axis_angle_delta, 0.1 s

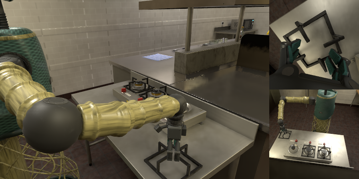R 692 -508 901, 0 -1 -100, 49 87 0, 88. Base. Camera 326 -1075 1475, 30 87 -38, 94 -33 -3

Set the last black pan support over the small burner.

position: 0.0 0.0 -1.3; rotation: 0.59 -0.79 -0.13 0.1
base: 0.0 0.0 0.0
